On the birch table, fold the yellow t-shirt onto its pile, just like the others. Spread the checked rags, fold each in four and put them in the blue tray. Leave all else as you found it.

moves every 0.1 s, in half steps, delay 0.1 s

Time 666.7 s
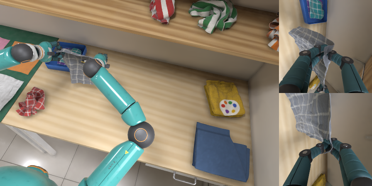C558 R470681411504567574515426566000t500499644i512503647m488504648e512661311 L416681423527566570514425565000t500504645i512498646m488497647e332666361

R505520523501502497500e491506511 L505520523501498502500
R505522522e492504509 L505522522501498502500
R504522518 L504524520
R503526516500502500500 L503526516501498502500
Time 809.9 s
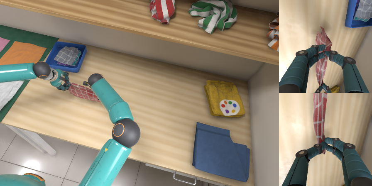C558 R466724394500592539520462590000t500496642i512506644m488507645e499654308 L415726405517592535520462590000t500505642i512493644m488494644e339658352

R499514496504500501500 L500514494504500499500
R498514494504500501500e501496497 L499516492504500499500
R498516492e501494496 L499516492504500499500
R496514489504498499500 L499516490
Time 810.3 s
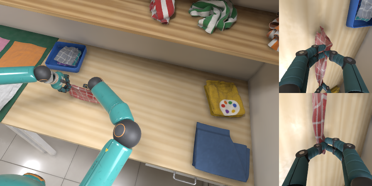C558 R466728393500591541520460589000t500496642i512506644m488507645e500653307 L415729404517591538520459589000t500505642i512493644m488494644e338659352

R498516486504500499500 L498514486502500499500
R496514482504500499500 L496514482504500499500
R495514478504500499500 L495514478504500499500e492492496
R494514475504500499500 L495514477504500499500
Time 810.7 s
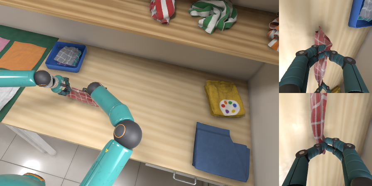C558 R465730391501590543519457588000t500496642i512506644m488507645e501653306 L415732401518590539519458588000t500505642i512493644m488494644e337659352

R493514473504500499500 L494516475504500499500
R495518472 L493518473504500499500
R495520472503500501500 L493520473504500499500
R495524472504500501500 L495524472504500499500
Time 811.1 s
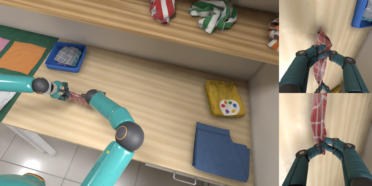C558 R464734385501589546519455587000t500496642i512506644m488507645e503651304 L413736395519589543519454587000t500505642i512493644m488494644e334658352

R495526470504500499500e501494496 L495526470504500501500
R494528468504500499500 L494528468
R492526469504500499500 L492528469504500499500
R494528468504500499500 L492530469504500499500
